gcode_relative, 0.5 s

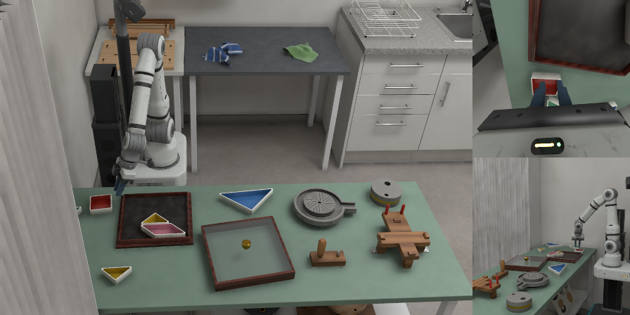R -87 -329 85, -35 -13 -93, 32 -95 1, 22. Base. Camera 212 -1860 1419, 8 79 -61, 100 -7 3

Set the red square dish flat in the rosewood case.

G91 G1 X-47.7 Y33.6 Z-15.3 A0.2 B-0.9 C-9.0 S22.3
